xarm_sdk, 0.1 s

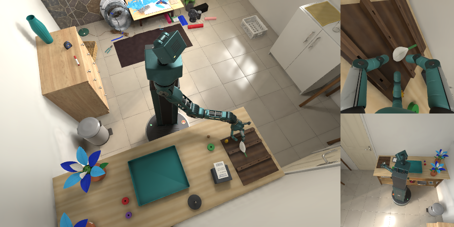R 335 561 72, 73 27 -63, 56 -76 33, 46, tips 0 -31 152, 27 16 152, -27 16 152. Base. Camera 682 -18 1478, -40 3 -92, 9 100 -1
arm.set_servo_cartesian([334.6, 561.2, 71.9, 152.4, -44.9, 56.9])
arm.set_gripper_position(265)
arm.move_thumb(0.0, -31.4, 152.4)
arm.move_index(27.1, 15.7, 152.4)
arm.move_middle(-27.0, 15.6, 152.4)
base.move(0.0, 0.0, 0.0)

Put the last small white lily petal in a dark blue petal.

arm.set_servo_cartesian([339.3, 564.0, 66.8, 151.7, -44.9, 57.4])
arm.set_gripper_position(263)
arm.move_thumb(0.0, -30.8, 152.4)
arm.move_index(26.4, 15.4, 152.3)
arm.move_middle(-26.8, 15.2, 152.4)
base.move(0.1, 0.0, 0.0)
